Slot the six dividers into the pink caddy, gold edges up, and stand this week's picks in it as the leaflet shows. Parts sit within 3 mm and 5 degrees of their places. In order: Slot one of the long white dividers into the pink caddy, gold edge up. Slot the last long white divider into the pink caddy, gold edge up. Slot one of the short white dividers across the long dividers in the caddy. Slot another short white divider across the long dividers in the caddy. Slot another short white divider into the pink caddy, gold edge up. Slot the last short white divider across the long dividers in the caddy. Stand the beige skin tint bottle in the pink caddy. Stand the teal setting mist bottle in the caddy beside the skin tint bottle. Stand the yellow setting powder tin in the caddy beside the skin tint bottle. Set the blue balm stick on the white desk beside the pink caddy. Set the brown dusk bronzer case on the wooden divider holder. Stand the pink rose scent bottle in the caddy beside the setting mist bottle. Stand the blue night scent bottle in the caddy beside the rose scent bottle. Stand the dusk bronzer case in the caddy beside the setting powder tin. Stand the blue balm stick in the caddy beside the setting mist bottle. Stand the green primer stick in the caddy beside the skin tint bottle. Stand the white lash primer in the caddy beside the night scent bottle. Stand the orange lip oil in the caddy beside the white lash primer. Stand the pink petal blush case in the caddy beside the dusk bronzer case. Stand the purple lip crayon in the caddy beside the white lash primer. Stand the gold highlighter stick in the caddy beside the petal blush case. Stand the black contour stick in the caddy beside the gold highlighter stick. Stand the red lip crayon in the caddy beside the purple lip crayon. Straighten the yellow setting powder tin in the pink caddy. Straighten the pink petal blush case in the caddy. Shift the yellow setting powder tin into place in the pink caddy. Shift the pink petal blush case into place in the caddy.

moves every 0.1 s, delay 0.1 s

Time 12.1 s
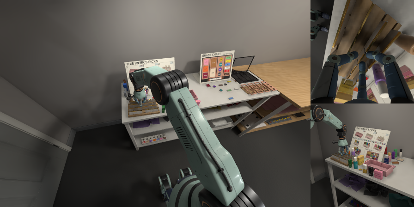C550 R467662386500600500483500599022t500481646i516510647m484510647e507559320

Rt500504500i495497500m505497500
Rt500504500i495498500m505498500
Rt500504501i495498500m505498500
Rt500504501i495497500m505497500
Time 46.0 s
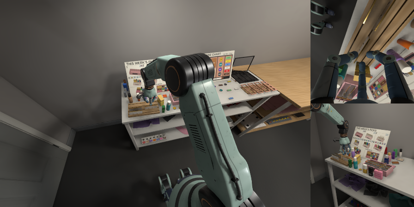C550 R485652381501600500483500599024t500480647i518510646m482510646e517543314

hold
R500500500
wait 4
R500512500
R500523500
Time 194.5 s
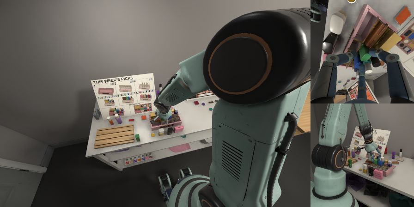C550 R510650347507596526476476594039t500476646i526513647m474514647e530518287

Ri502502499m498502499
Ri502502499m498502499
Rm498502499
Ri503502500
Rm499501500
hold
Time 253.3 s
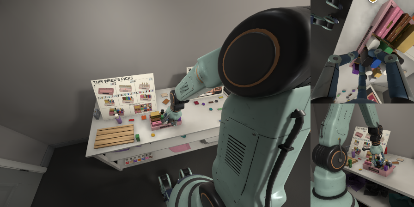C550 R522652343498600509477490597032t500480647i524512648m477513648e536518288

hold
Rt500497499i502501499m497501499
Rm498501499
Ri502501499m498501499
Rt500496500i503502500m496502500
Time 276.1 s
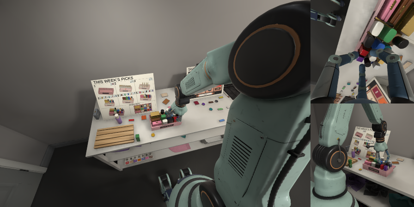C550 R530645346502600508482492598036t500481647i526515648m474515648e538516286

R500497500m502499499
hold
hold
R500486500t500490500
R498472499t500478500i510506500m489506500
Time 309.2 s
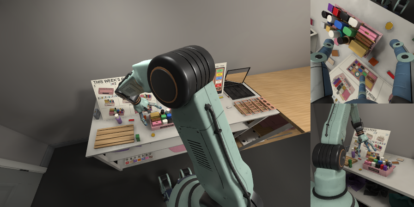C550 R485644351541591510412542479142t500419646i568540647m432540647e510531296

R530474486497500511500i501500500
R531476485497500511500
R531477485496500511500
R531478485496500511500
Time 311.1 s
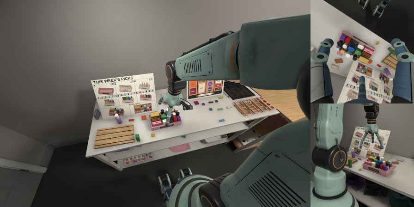C550 R516618337501600501403501476142t500418647i571541646m430541646e541509265

R477532519517488492500
R475534521518488491500
R475535521519488490500
R475536521519488490500
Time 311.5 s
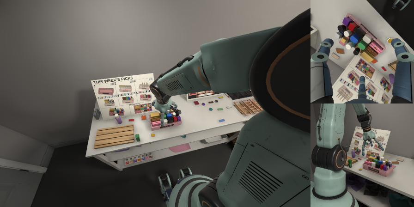C550 R506631345511596526410520462142t500418647i571541646m430541646e536511273

R479535518517489491500
R483533515514491493500
R490524510508494496500
R496515506
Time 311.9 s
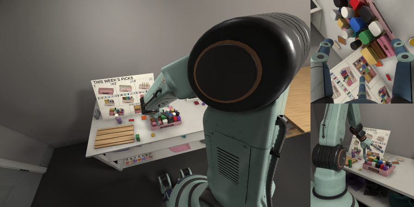C550 R498646352516587547420539455142t500418647i571541646m430541646e523519285

R499508503
R500505501501500500500
hold
hold
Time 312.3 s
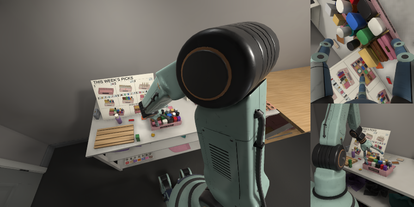C550 R498649354516586549420541455142t500418647i571541646m430541646e520522289

hold
hold
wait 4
R500501501
hold
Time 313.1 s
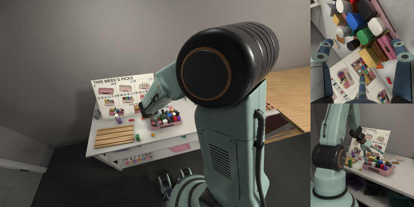C550 R498649354516586549420541455142t500418647i571541646m430541646e520522289

R500501502
R500500501
hold
R500499500
Ri499500501
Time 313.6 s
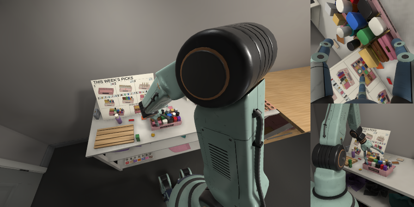C550 R498650354516586549420541455142t500418647i572541646m430541646e520522289

hold
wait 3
Ri498499500
hold
hold
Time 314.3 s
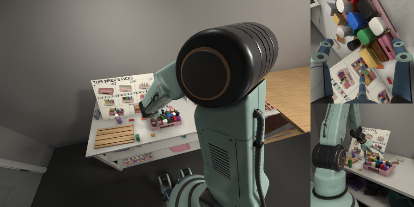C550 R498649354516586549420541455142t500418647i572541647m430541646e520522289

hold
hold
Ri498499501
hold
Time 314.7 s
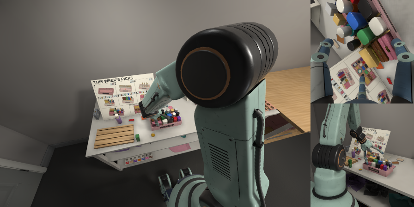C550 R498649354516586549420541455142t500418647i571541646m430541646e520522289

R500501500
R500501501
hold
R499500501
hold
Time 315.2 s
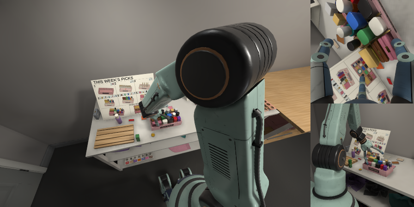C550 R498650354516586548420541455142t500418647i571541646m430541646e520522289

R500499501i498499502
hold
Ri497499502
Ri496499501
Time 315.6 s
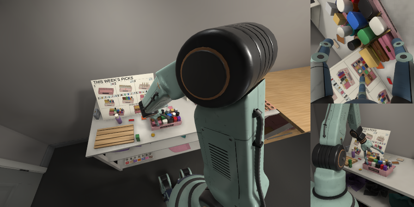C550 R498649354516586548420541455142t500418647i572541647m430541646e520522289

hold
Ri496499501
hold
hold
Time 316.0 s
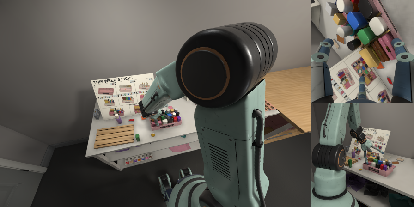C550 R498649354516586548420541455142t500418647i572541646m430541646e520522289

hold
R500499501i496498502
hold
Ri495498502
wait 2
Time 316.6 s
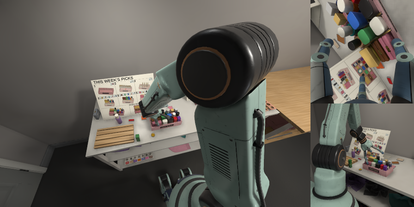C550 R498649354516586548420541455142t500418647i572541646m430541646e520522289

hold
R500500500
R500500499
hold
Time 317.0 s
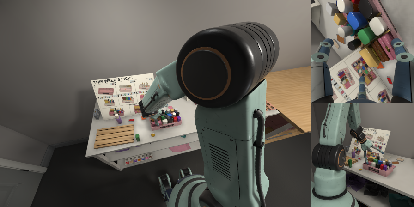C550 R498649354516586548420540455142t500418647i571541647m430541646e520522289

R500500499
R500500499i496498501
R500500498
hold
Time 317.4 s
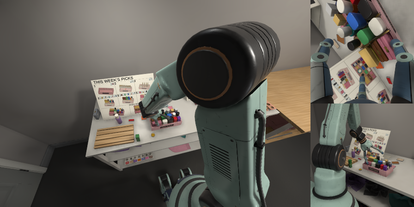C550 R498649354516586549420541455142t500418647i569540647m430541646e520522289

R501500498
R501500498i499500500
R501500497i501501500
Ri503502499
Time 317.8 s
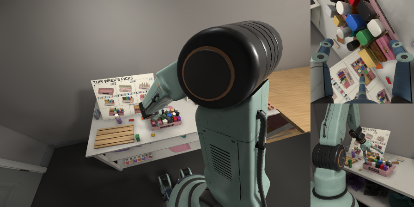C550 R498649353516586549420541455142t500418647i567539648m430541646e520521288

hold
hold
Ri501500500
hold
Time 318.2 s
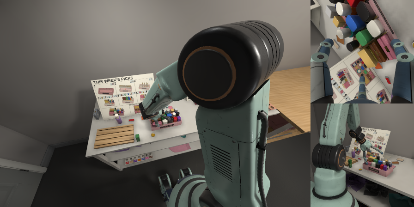C550 R498649352516586549420541455142t500418647i571541647m430541646e520521288

hold
R500499498
R501496496
R501484495
R502472495498500500500
R507466493491501502500
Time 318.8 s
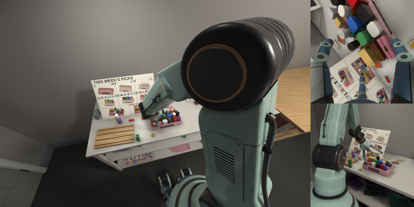C550 R499646351516586549420541455142t500418647i571541647m430541646e522519285

R511466490484501505500
R513467487481500507500
R515468484480499507500
R517470482480499507500
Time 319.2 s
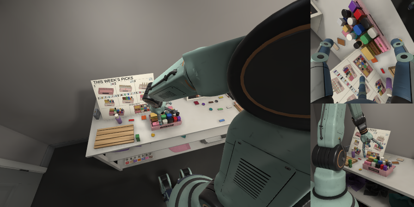C550 R502631347511594532418527450142t500418647i571541647m430541646e533512275

R518472482480500507500
R515477486483500506500
R511484490488500504500
R506491494493500502500
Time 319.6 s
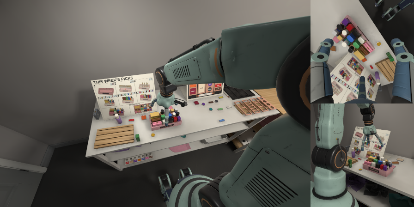C550 R509619340502600507417505445142t500418647i571541647m430541646e539510268

R503496497
R501499499499500500500
R500500500
hold
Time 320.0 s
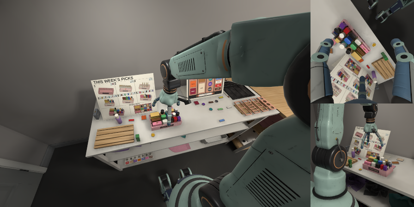C550 R511617338500600500417500445142t500418647i571541647m430541646e540510268

hold
hold
hold
hold
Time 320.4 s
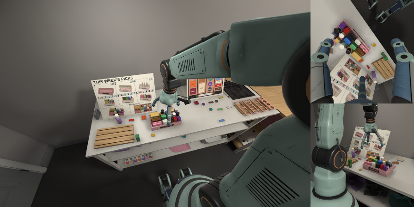C550 R511617338500600500417500445142t500418647i571541647m430541646e540510268

hold
hold
hold
hold
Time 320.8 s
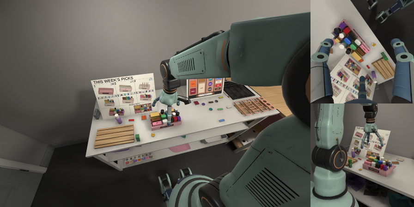C550 R511617338500600500417500445142t500418647i571541647m430541646e540510268

done
